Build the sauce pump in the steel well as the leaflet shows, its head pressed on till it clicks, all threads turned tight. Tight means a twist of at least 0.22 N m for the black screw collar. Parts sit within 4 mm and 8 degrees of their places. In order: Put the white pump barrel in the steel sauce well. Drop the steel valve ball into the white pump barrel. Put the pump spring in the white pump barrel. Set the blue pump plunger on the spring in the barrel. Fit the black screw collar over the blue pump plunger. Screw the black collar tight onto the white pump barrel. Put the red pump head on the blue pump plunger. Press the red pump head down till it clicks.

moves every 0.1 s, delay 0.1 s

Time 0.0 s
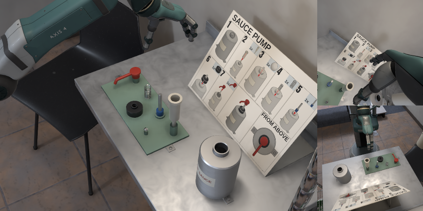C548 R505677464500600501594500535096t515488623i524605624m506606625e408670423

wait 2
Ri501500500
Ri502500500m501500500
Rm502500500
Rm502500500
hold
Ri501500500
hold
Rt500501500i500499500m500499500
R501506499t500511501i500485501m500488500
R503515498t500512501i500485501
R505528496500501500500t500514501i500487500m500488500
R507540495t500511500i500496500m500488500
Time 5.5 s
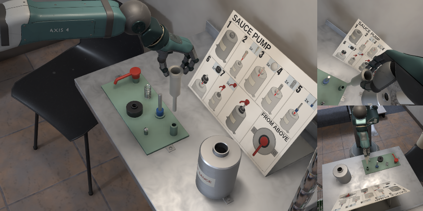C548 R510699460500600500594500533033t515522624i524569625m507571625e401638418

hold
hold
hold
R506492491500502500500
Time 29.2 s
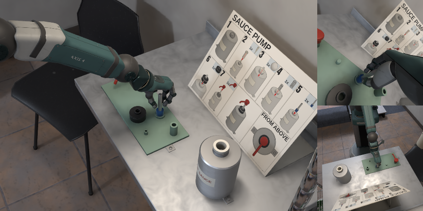C548 R500752479500600500589500545011t515532624i524556626m506560625e411649430

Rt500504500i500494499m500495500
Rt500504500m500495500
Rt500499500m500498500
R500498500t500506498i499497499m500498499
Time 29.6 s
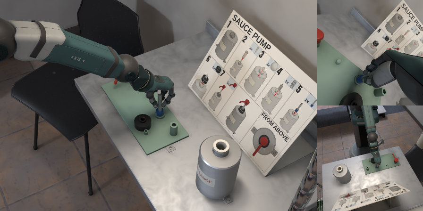C548 R500751479500600500589500545005t515534625i524552625m507556626e411649430

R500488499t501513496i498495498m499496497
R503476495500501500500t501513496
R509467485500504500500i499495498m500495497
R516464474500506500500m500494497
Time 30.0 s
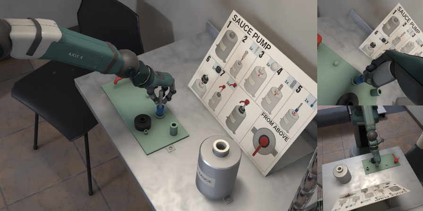C548 R502743476500600500590500543002t515537624i524551625m506557625e409646427

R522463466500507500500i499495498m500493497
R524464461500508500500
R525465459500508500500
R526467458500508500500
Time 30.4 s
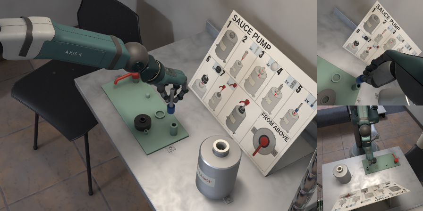C548 R512727460500600500595500532001t516537624i524550625m506556625e408643421

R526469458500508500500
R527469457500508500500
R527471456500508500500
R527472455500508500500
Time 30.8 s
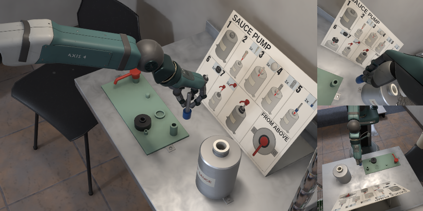C548 R522716445500600500598500522001t516537624i524550625m506556625e410644416

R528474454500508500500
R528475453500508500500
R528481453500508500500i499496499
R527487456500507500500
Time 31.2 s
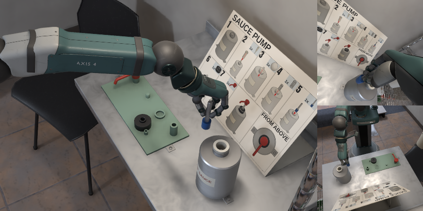C548 R534706425499600500600501509001t516537624i524550625m506556625e417648410

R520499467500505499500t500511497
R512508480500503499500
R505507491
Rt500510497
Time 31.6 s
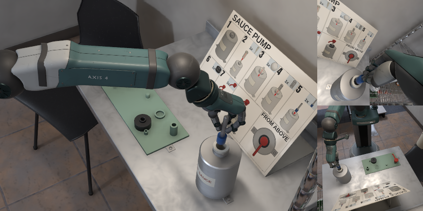C548 R539707418500600500600500505001t516537624i524550625m506557625e422653408

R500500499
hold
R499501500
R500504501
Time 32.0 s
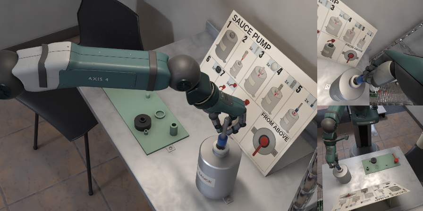C548 R539708417500600500600500505001t516537624i524550625m506557625e422653408

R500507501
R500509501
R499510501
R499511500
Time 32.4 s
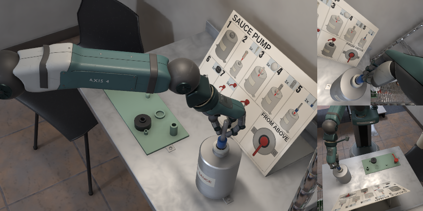C548 R539712418500600500600500505001t516537624i524550625m506557625e422653408

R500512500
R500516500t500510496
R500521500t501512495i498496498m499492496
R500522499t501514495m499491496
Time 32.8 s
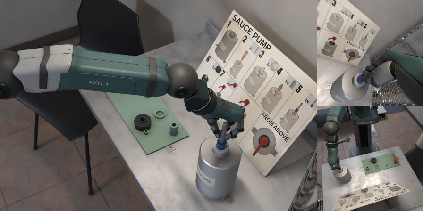C548 R539715418501600500600499505000t516537623i524549625m506556624e422653408

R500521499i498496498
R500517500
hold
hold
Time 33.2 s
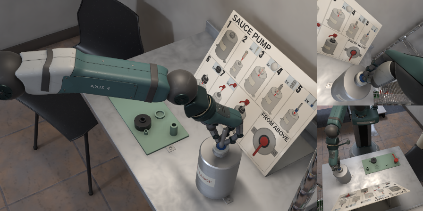C548 R539718418501600500600499505000t516538623i523549625m505556625e422653408

hold
R500504500t500507498i499497499m500495498
R500500500t500499500i500499500m500499500
R500500500t500498500i500502500m500502500
R500498500t500496500i500504500m500504500
R499488500t500489500i501515500m500511500
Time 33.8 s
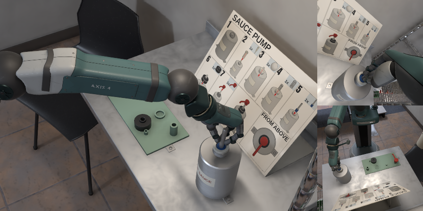C548 R539718418500600500600500505003t515536624i524551625m505558625e422653408

R500476500t500477501i502531500m500525500
R500468500t500468501i500535500m500531500
R499468501t500476501i499527500m501522500
R495478505499498500500t500487500i499513500
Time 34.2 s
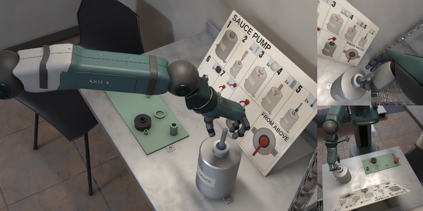C548 R539708418500600500600500505060t515510625i525583625m505586625e421652408

R489491511499496500500
R480507522498493500500
R472517532497491499500
R467523538497488499500
